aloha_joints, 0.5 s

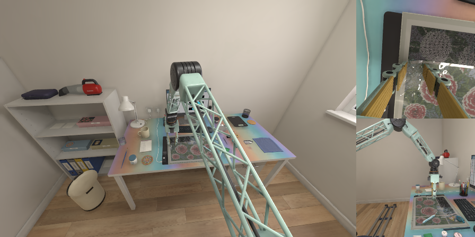R joints -11 60 85 0 37 12, 893 169 770, -4 -1 -100, -1 -100 1, 49. Torso joints 156. Base. Camera 68 201 1605, 83 -9 -55, -10 -99 0
[-0.193, 1.050, 1.483, 0.000, 0.645, 0.204, 0.28, 0.156, 0.000, 0.000, 0.000]

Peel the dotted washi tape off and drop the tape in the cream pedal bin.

[-0.189, 1.037, 1.505, -0.002, 0.639, 0.200, 0.20, 0.156, 0.000, 0.000, 0.000]
